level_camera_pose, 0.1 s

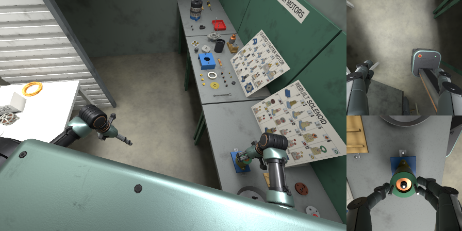R 389 768 188, 0 100 -1, -99 0 -11, 54, tips 0 -38 146, 12 34 146, -12 33 147. L -288 681 255, 0 100 0, 97 0 -25, 126, tips 0 75 145, 12 -74 147, -12 -74 147. Base. Camera 1660, 0 86 50, 100 0 0
R597692297500600499401500489054t500500500i500500500m500500500 L428670314500600500597500475126t500500500i500500500m500500500 B500500500

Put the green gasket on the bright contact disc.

R597692297500600499401500489060t500496500i500503500m500503500
